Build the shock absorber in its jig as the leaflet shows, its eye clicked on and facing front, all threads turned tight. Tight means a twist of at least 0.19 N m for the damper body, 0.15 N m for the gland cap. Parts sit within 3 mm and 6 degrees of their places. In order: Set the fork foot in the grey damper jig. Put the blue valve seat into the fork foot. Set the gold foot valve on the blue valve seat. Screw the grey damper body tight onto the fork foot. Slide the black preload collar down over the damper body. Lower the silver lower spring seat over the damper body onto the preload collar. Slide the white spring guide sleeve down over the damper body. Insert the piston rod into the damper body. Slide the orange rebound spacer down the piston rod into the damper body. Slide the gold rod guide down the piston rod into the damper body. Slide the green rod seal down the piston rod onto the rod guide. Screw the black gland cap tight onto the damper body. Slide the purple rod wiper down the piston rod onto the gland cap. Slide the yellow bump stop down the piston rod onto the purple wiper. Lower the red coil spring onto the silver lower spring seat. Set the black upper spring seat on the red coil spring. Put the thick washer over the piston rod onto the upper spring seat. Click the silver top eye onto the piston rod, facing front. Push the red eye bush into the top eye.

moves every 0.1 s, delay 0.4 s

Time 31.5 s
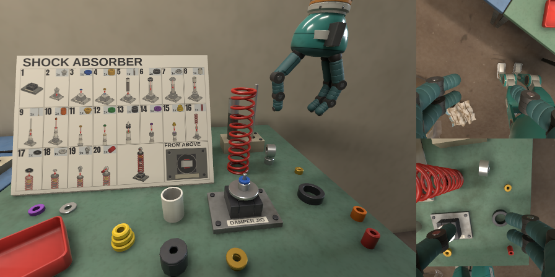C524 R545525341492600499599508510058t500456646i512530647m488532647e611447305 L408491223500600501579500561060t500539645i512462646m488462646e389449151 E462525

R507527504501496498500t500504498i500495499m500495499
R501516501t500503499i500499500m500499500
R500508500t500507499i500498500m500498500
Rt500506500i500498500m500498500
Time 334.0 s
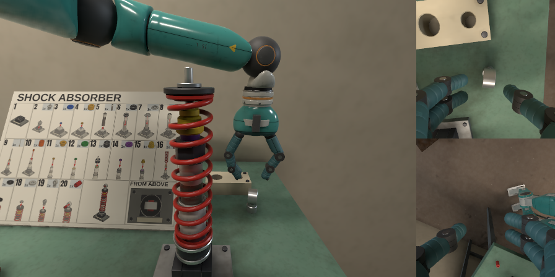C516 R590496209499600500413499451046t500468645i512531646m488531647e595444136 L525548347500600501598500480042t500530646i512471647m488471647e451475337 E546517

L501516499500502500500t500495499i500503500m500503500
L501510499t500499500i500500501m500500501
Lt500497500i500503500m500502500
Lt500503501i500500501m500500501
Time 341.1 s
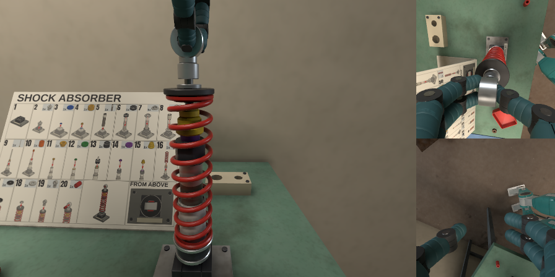C516 R590496209499600500413499451046t500468645i512531646m488531647e595444136 L495489307499599513496513401008t500513644i512488646m488489646e429446331 E546517

L499506501
hold
hold
L499507500
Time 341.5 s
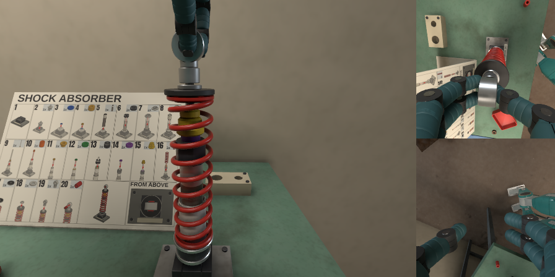C516 R590496209499600500413499451046t500468645i512531646m488531647e595444136 L495489307499599513496513401007t500513644i512488646m488488646e429446332 E546517

L499509500
L500510501
L500510501t500467479i500529485
L499511501
hold
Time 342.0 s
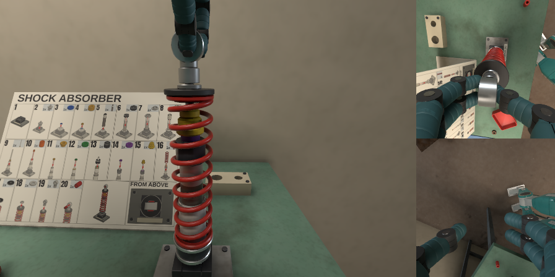C516 R590496209499600500413499451046t500468645i512531646m488531647e595444136 L495490307499599513496513401007t500513643i512488646m488488646e429446332 E546517

hold
L499510501t500482491i500516493m500515493
L499508501t500501500i500501500m500501500
L499507501t500502500i500499500m500499500
L500505501t500503501i500498500m500498500
L500503501t500505501i500497499m500497499
L499501501500500500500t500511503i500491500m500491500
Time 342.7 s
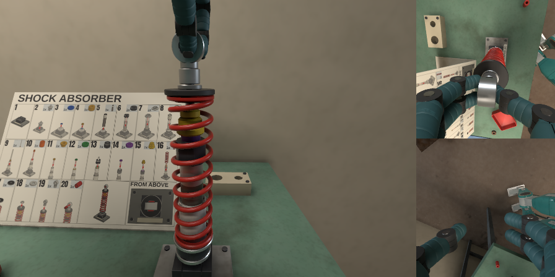C516 R590496209499600500413499451046t500468645i512531646m488531647e595444136 L495490307499599513496513401008t500512643i512487646m488488646e429447332 E546517

L499500501t500516503i500490500m500490500
L500499500t500518503i500493500m500493500
Lt500508502m500497500
Lt500500501
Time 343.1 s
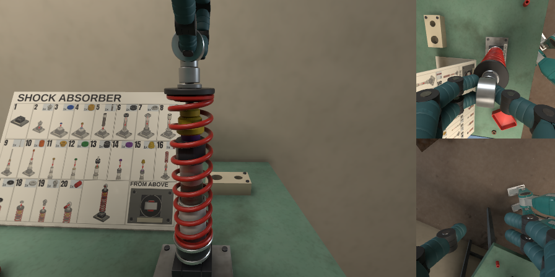C516 R590496209499600500413499451046t500468645i512531646m488531647e595444136 L495490307499599513496513401011t500513642i512484647m488484646e429447332 E546517

Lt500496500
hold
hold
hold
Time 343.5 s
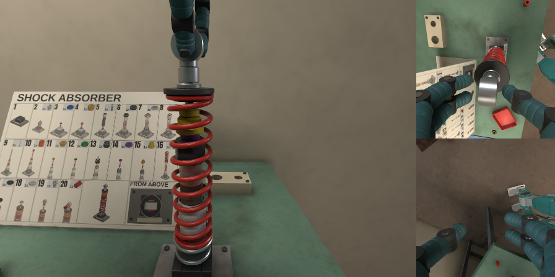C516 R590496209499600500413499451046t500468645i512531646m488531647e595444136 L495489307499599513496513401037t500530645i512476646m488476646e429446332 E546517

L500501500
hold
L500501500
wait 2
R497503504500499500500t500504500i500497500m500495499 L500495500
